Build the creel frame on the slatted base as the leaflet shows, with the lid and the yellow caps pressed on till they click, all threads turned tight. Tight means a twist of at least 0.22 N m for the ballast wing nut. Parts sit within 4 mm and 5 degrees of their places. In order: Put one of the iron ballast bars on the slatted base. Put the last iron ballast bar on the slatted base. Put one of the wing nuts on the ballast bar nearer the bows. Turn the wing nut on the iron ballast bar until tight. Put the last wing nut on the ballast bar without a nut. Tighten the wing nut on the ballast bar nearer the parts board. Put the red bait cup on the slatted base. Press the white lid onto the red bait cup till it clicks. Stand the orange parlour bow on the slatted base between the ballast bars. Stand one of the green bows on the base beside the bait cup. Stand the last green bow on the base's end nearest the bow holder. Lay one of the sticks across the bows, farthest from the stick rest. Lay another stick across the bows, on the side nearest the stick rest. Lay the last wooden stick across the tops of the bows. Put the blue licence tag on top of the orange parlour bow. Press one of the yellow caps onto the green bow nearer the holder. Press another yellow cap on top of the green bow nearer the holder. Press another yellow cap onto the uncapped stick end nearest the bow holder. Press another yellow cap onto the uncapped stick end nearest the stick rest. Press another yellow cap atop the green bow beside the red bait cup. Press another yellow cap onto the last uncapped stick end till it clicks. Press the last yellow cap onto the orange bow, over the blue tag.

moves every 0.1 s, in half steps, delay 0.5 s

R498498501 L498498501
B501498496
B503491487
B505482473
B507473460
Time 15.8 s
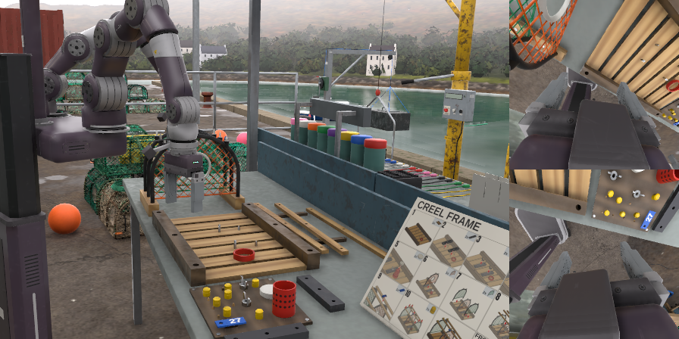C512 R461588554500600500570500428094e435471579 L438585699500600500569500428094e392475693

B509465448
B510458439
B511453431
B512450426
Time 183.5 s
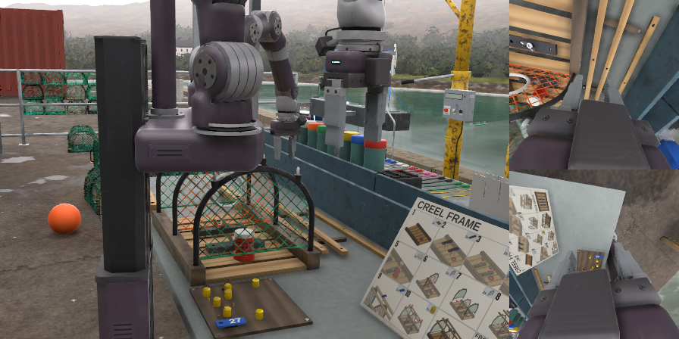C512 R540529443500600500421500438074e500431481 L529585691500600500592500538043e508475649

L497616499
L496606499
L496590499
L497566499
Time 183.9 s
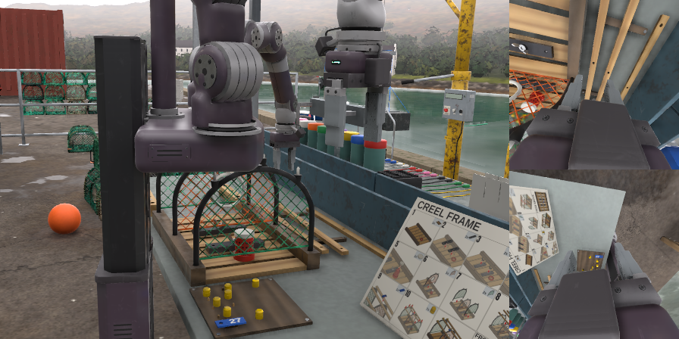C512 R540529443500600500421500438074e500431481 L529598691500600500592500538043e509483651

L499544498
L499522498
hold
hold
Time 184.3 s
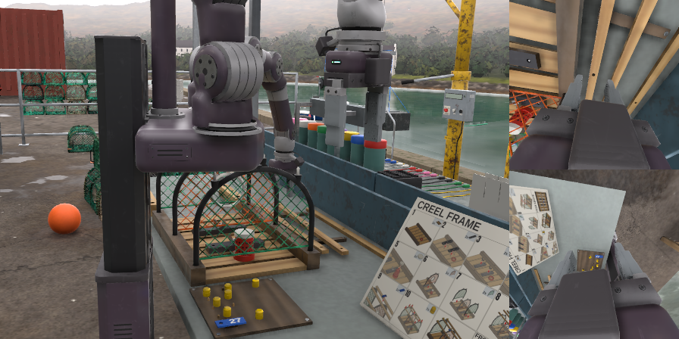C512 R540529443500600500421500438074e500431481 L529621691499600499592501538043e511505654

hold
L500518500500500500497
L503538501
L502548499
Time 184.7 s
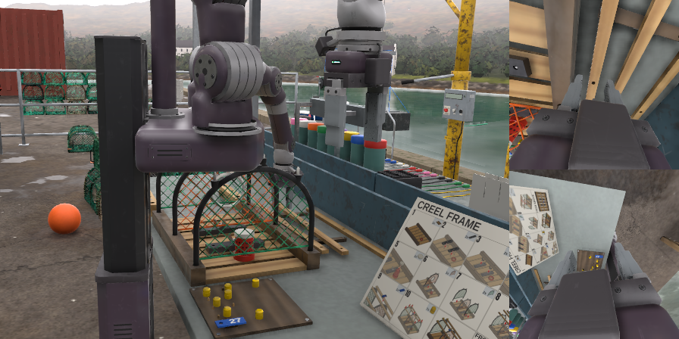C512 R540529443500600500421500438074e500431481 L529630691500600500592500538043e510516654

L502548499
L502536499
L499522498
L499510498
L499504498500500500460
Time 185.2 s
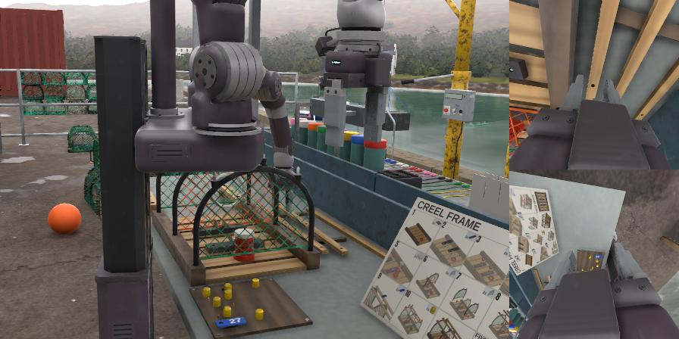C512 R540529443500600500421500438074e500431481 L529634691500600500592500538040e510521653

hold
hold
hold
hold
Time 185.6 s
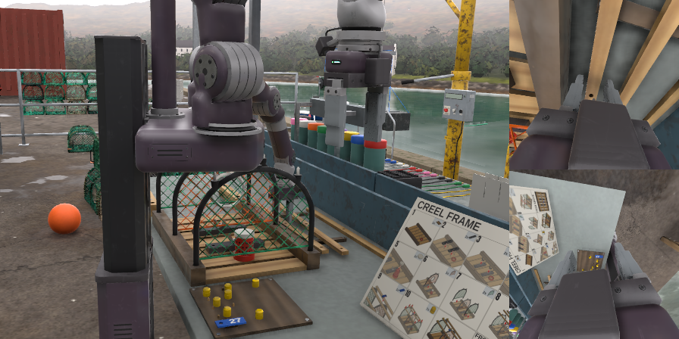C512 R540529443500600500421500438074e500431481 L529642691500600500592500538040e509531651

hold
L497472499
L497444499
L500416500
L499400498
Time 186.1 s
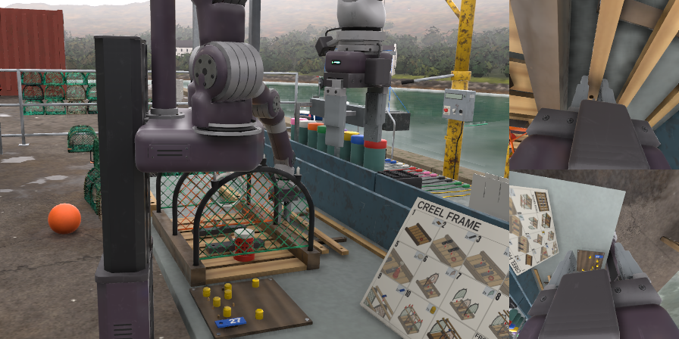C512 R540529443500600500421500438074e500431481 L529643691500600500592501538023e509532651

L499386498
L497378497
L497376497
L499374496
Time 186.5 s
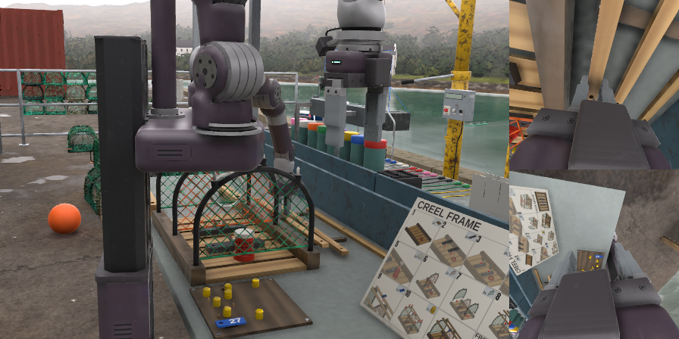C512 R540529443500600500421500438074e500431481 L529636691500600500592500538023e510525652

L499374498
L497374499
L497376497
L495374498
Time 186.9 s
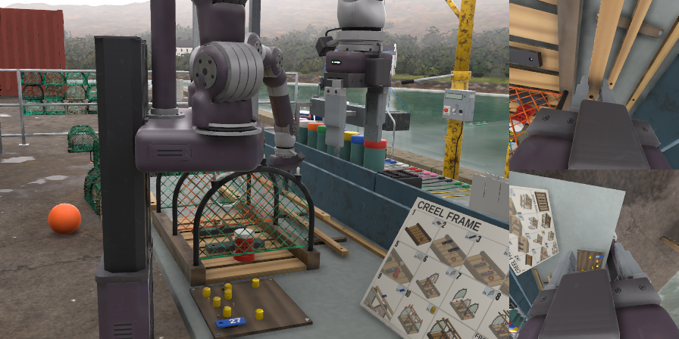C512 R540529443500600500421500438074e500431481 L529612691500600500592500538023e511501654

L481378500
L459386504
L431408507
L405430512
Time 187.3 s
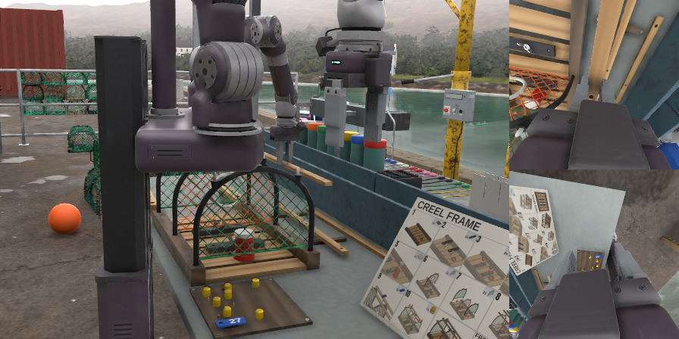C512 R540529443500600500421500438074e500431481 L529586691500600500592500538023e509479650

L387460516
L381482516500500500500
L379494517
L377496517
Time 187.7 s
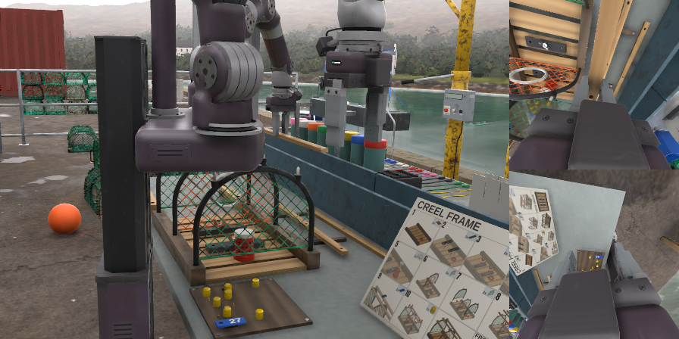C512 R540529443500600500421500438074e500431481 L524562692500600500593500538023e503461643

L375498512
L377498500499500503500
L386498472
L401498441
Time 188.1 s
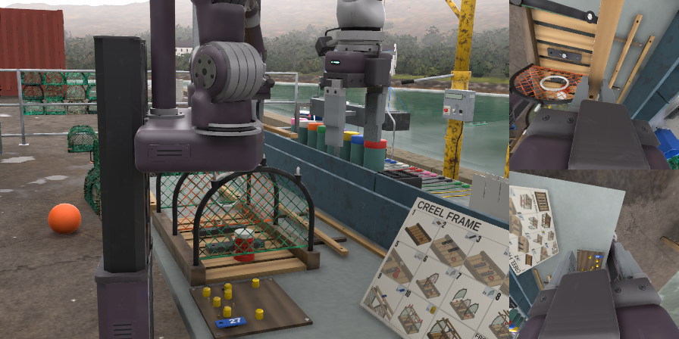C512 R540529443500600500421500438074e500431481 L500555695501600500593499538023e490454642

L423500412
L442504393498502501500
L457512383
L466520383
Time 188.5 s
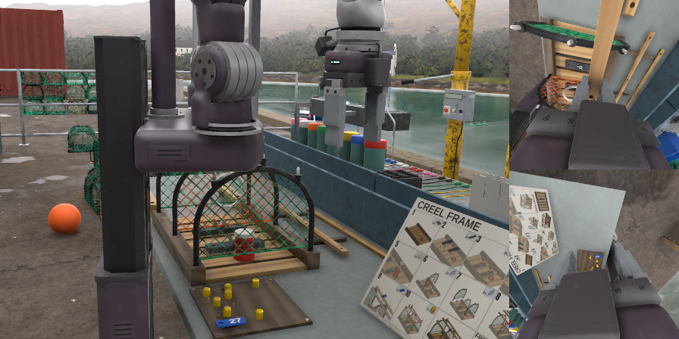C512 R540529443500600500421500438074e500431481 L475555697501600499593500537023e476453643

L473530385
L476536388
Re500502500 L482536398e477496483
L484532412
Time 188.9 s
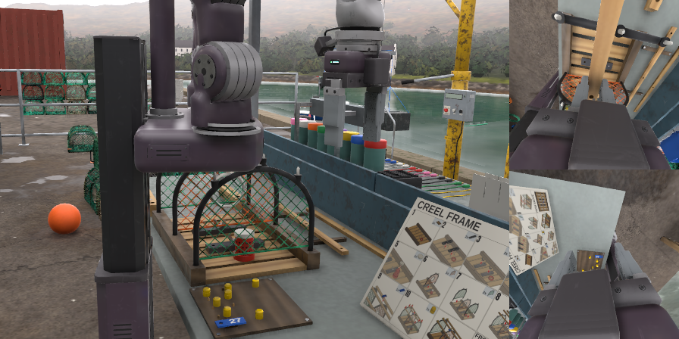C512 R540529443500600500421500438074e500431481 L459556678501600500593499537023e468447634

L490524434
L493514456
L496506476
hold
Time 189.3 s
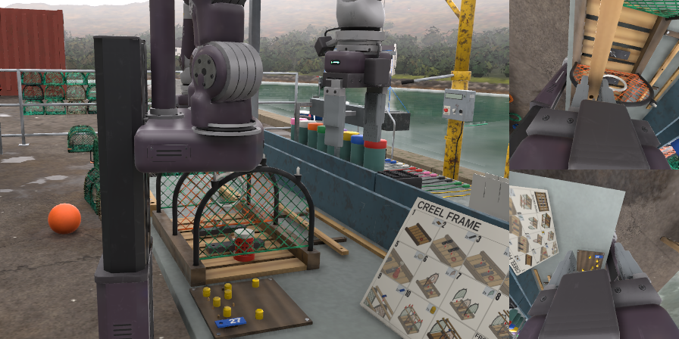C512 R540529443500600500421500438074e500431481 L453563654501600500593499537023e463443625

hold
hold
hold
hold
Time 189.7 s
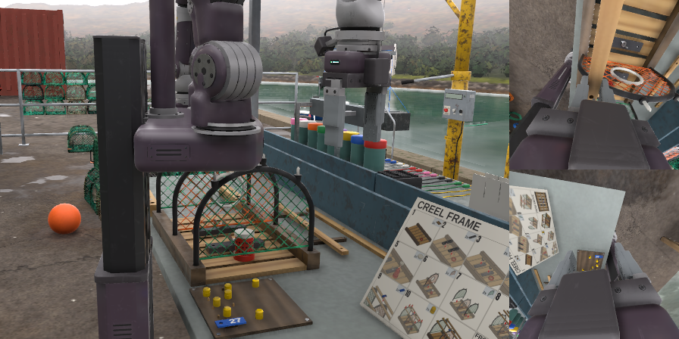C512 R540529443500600500421500438074e500431481 L451567642501600499593500537023e459443623

L503500501
hold
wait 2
L502500499
L502504499
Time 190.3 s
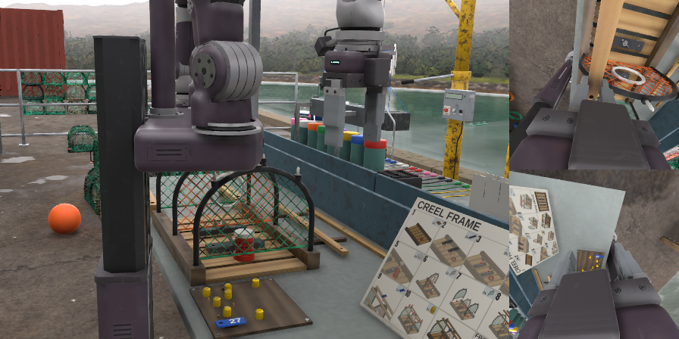C512 R540529443500600500421500438074e500431481 L451567641501600499593500537023e459443623

L504508501498502501500
L506510500
L506510500
L504510501
L502510499
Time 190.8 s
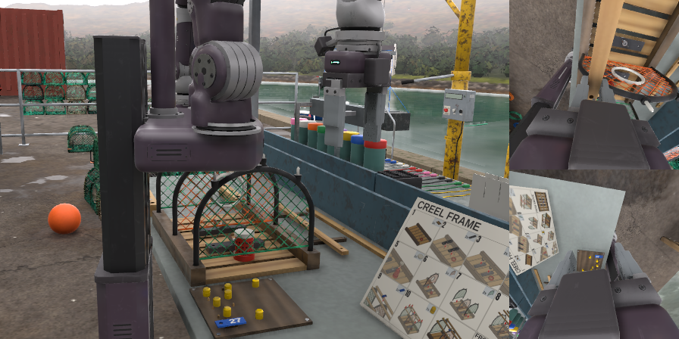C512 R540529443500600500421500438074e500431481 L451568641501600499593500537023e459443623

L499510498
L500510500
L500510500
L502510499
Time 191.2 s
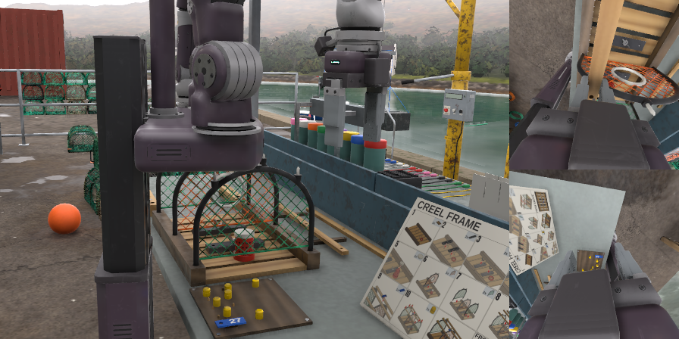C512 R540529443500600500421500438074e500431481 L452570642500600498593500536023e459445625

L502510499
L500508500
L499508498
L501510497500500500517
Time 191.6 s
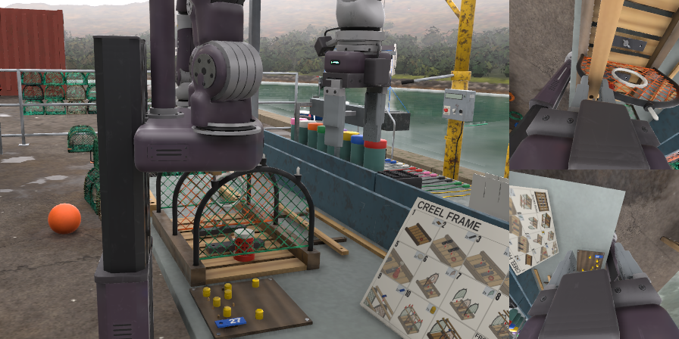C512 R540529443500600500421500438074e500431481 L452573642500600498593500536023e458447627

L501508497
hold
hold
hold
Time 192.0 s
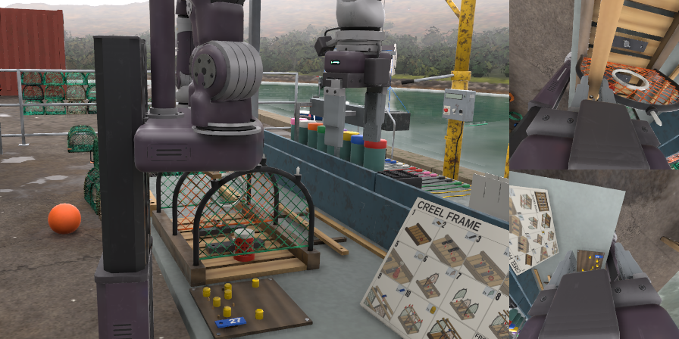C512 R540529443500600500421500438074e500431481 L452575642500600498593500536023e458449629

hold
hold
L502470499
L504438501
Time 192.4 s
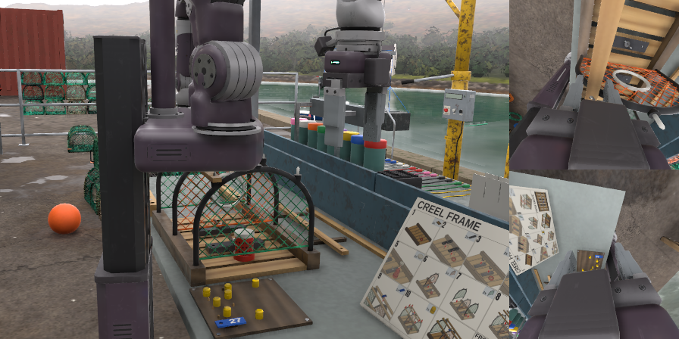C512 R540529443500600500421500438074e500431481 L452577641500600498593500536040e457450630

L522418497
L544416493500504500508
L581442491498526501500
L613472490498550501500
L628492490498562501500
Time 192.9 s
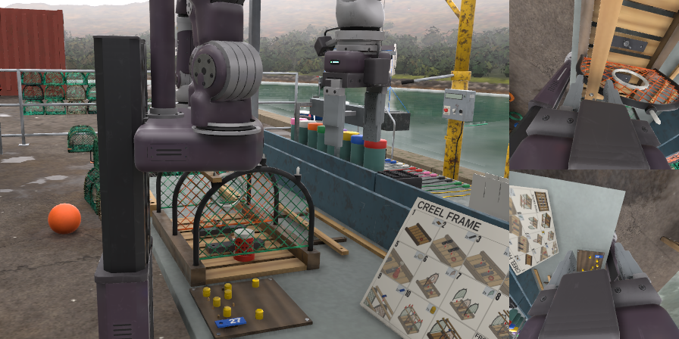C512 R540529443500600500421500438074e500431481 L452572642500600498593500536040e458449628

L630498491500566500500
L631500488499566498500
L631500486499566498500
L630500485499566498500
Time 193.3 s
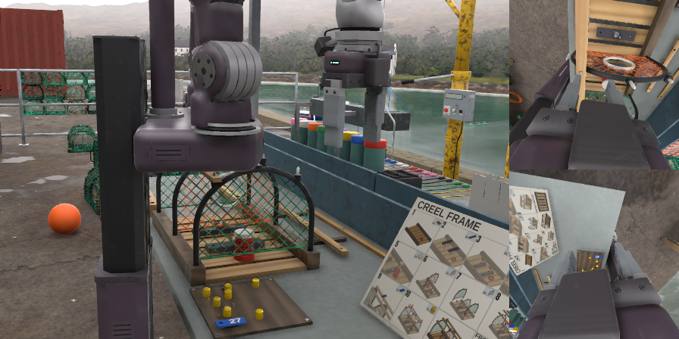C512 R540529442500600500421501438074e500431481 L464558640499600498597502524048e468437616

L629500487499566498500
L630500489499566496500
L631500488499566496500
L629502487499566498500
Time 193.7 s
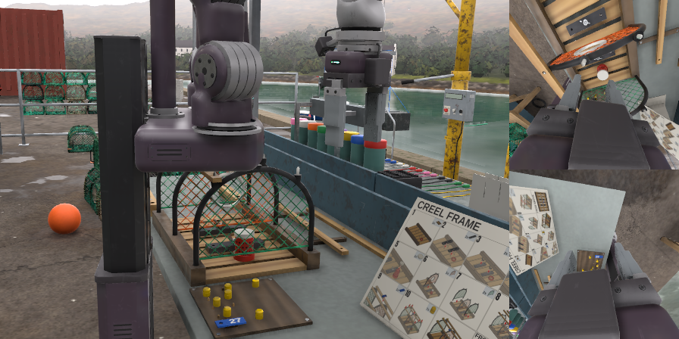C512 R540529443500600500421500438074e500431481 L492558639496600499597504477048e483436613

L631500488499566498500
L629500487499566498500
L631500486501566496500
L629500487501566496500
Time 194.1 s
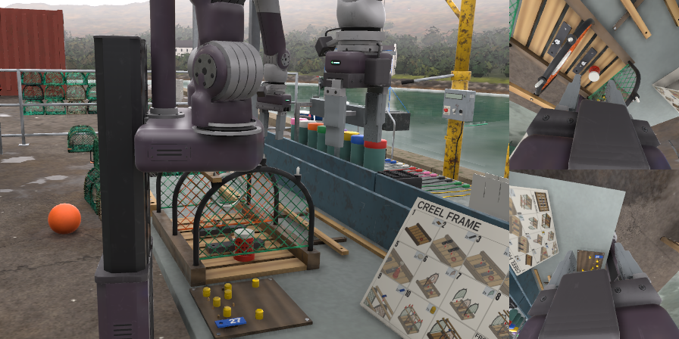C512 R540529443500600500421500438074e500431481 L519558636496600501575504434048e498438612

L630502489499566498500
L625516488499566498500
L619536488501566496500
L600566491501566496500
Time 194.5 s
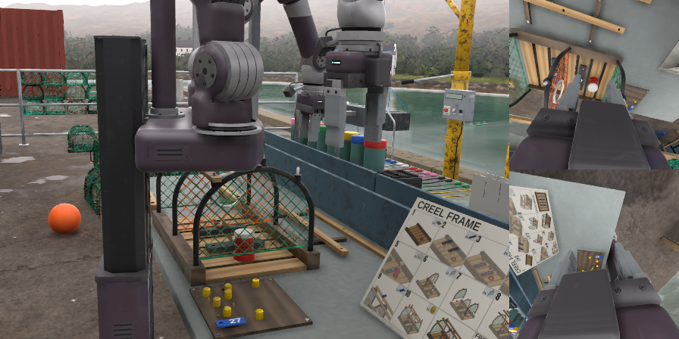C512 R540529443500600500421500438074e500431481 L546558634496600503536504407048e513443610

L578592494501566496500
L551612495501566496500
L528622496501566496500
L516626497501566496500
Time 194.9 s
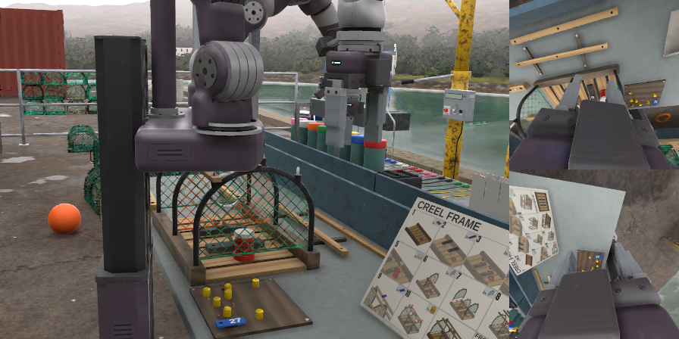C512 R540529443500600500421500438074e500431481 L573561632498600504489504401048e527452609

L514624497502564495500
L512614498502560495500
L509600497501552496500
L506574498501538497500
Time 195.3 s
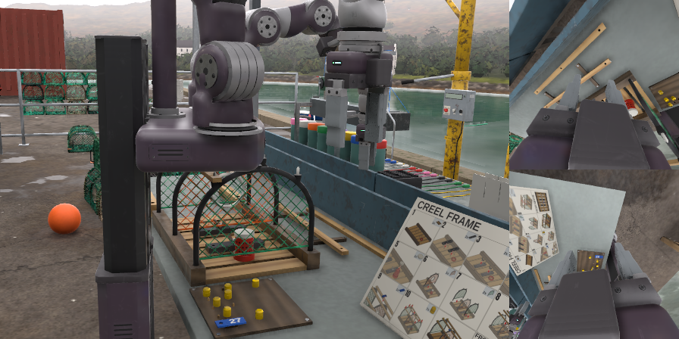C512 R541529443500600500421500438074e500431481 L588581630501600504444504417048e541471610

L504550499501526497500
L502526499501514497500
hold
hold
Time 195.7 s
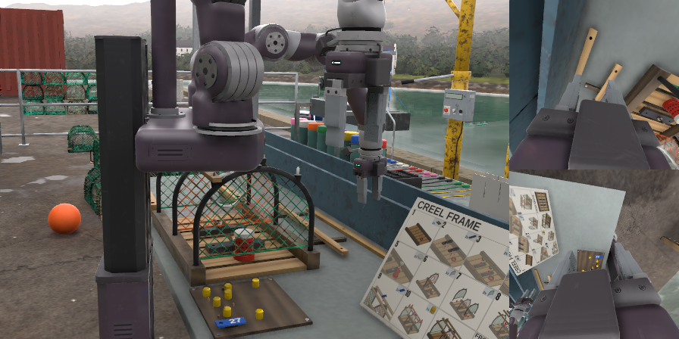C512 R540529443500600500421500438074e500431481 L591607630504600503413505450048e547492612

L497498499
B500501500
B499508500
B498522500
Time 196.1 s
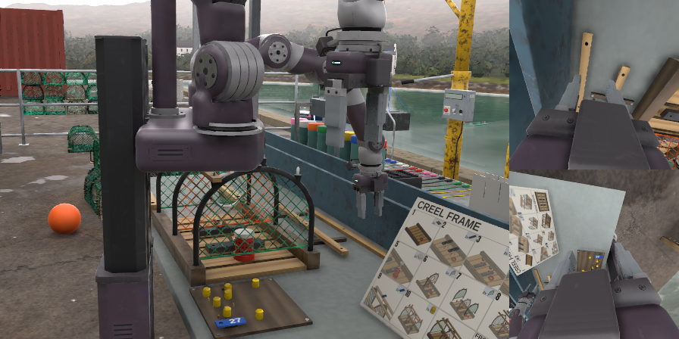C512 R540529443500600500421500438074e500431481 L592616630506600503406506465048e549504613

B498537501
B497549501
B496556501
B496559501
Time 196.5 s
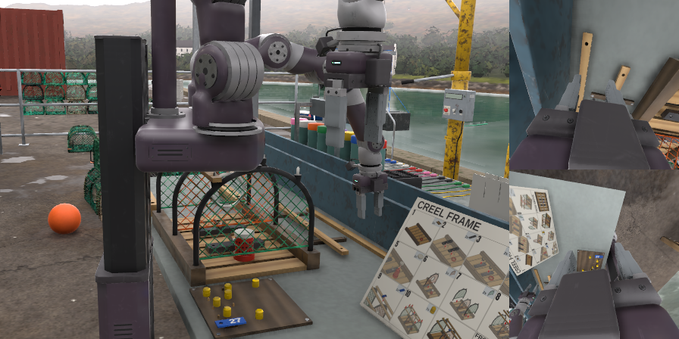C512 R540529443500600500421500438074e500431481 L592616630506600503407507465048e548504613

B496556502
B497548501
B497537501
B498523501
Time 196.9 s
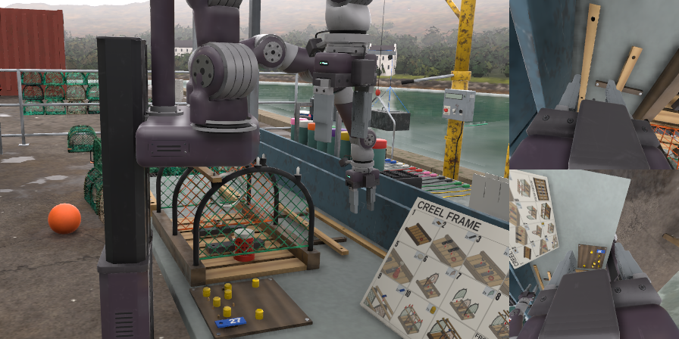C512 R537529459500600500422500438074e496431496 L588616647506600503407507465048e545504627

hold
hold
hold
hold
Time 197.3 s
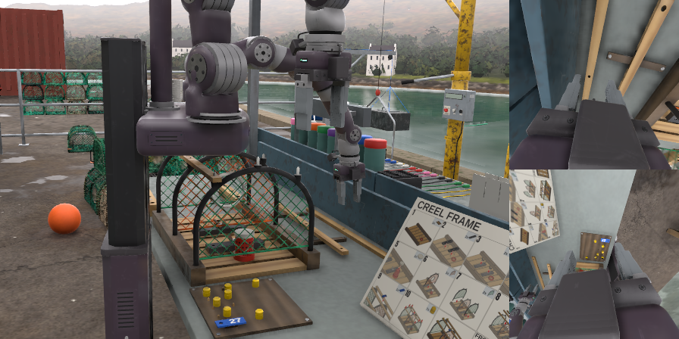C512 R532528483500600500422500438074e492431518 L583616670506600502407507464048e540504650

hold
hold
hold
hold
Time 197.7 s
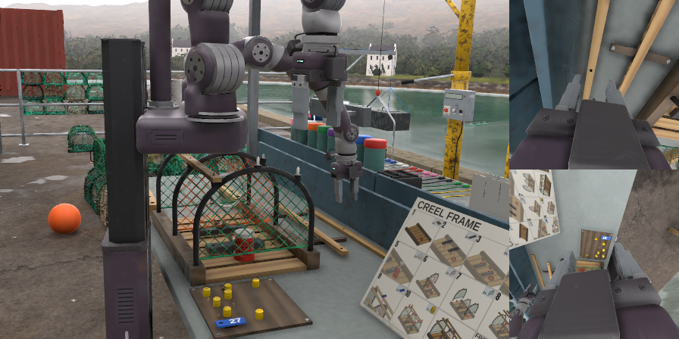C512 R532529485500600500422500438074e491431524 L582616673506600503407507464048e538503656

hold
hold
R497502499 L498500501
R496510501e500512500 L498512501e500514500
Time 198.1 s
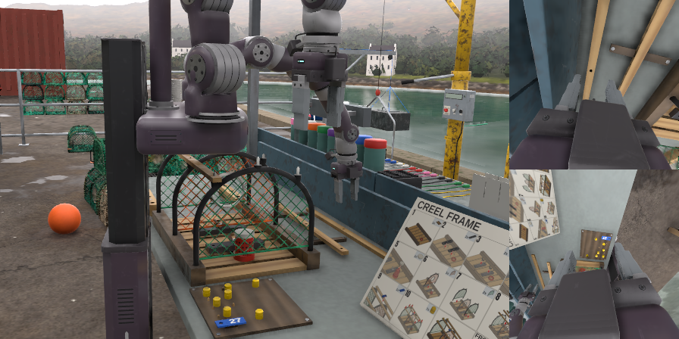C512 R532529486500600500422500438074e491431524 L582616673506600503407507464048e538504656

R496524501e500528500 L498526501e500528500
R498532501e498536501 L498532501e500534500
R500528500e500530500 L500524500e500528500
R497514499e500516500 L497512499
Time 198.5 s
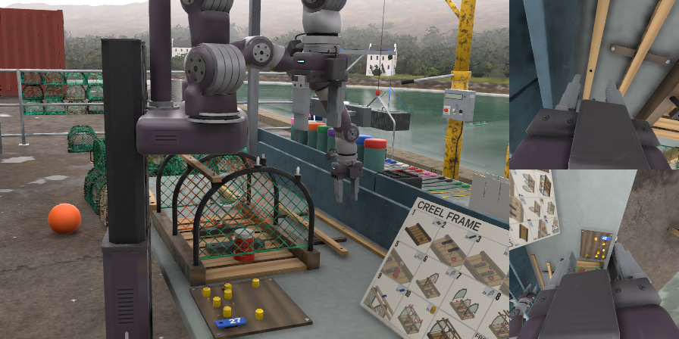C512 R532529485500600500422500438074e491431524 L582616673506600503407507464048e538504656

L497502499
hold
hold
hold
